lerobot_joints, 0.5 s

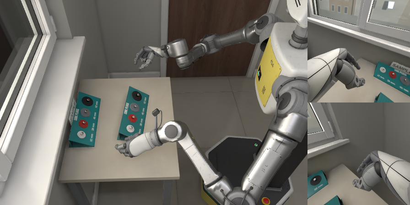R joints 34 37 -41 119 -3 -86 122, 691 -175 926, 61 42 -67, 62 -78 8, 14, tips 15 30 134, 16 72 136, 7 47 80, -11 43 71. L joints 23 45 -27 120 5 -75 114, 690 298 925, 62 -42 -66, -61 -79 -8, 19, tips 15 -26 134, 16 -75 136, 7 -47 80, -11 -43 71. Torso joints 648. Base. Camera 500 881 1838, 7 -66 -75, -99 -10 -1
{"right_j1.pos": 33.9, "right_j2.pos": 36.8, "right_j3.pos": -41.4, "right_j4.pos": 119.3, "right_j5.pos": -3.0, "right_j6.pos": -86.4, "right_j7.pos": 122.2, "right_grip.pos": 13, "right_thumb_x.pos": 15.2, "right_thumb_y.pos": 29.7, "right_thumb_z.pos": 133.8, "right_index_x.pos": 16.4, "right_index_y.pos": 72.1, "right_index_z.pos": 135.6, "right_middle_x.pos": 6.7, "right_middle_y.pos": 47.5, "right_middle_z.pos": 80.0, "right_ring_x.pos": -10.7, "right_ring_y.pos": 43.5, "right_ring_z.pos": 71.0, "left_j1.pos": 23.4, "left_j2.pos": 45.3, "left_j3.pos": -26.7, "left_j4.pos": 120.1, "left_j5.pos": 4.7, "left_j6.pos": -75.1, "left_j7.pos": 114.3, "left_grip.pos": 18, "left_thumb_x.pos": 14.6, "left_thumb_y.pos": -26.4, "left_thumb_z.pos": 134.3, "left_index_x.pos": 16.4, "left_index_y.pos": -75.4, "left_index_z.pos": 135.7, "left_middle_x.pos": 7.0, "left_middle_y.pos": -46.9, "left_middle_z.pos": 79.7, "left_ring_x.pos": -10.6, "left_ring_y.pos": -43.3, "left_ring_z.pos": 71.0, "t1.pos": 648.0, "forward.pos": 0.0, "left.pos": 0.0, "turn_left.pos": 0.0}

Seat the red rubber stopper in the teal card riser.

{"done": true}
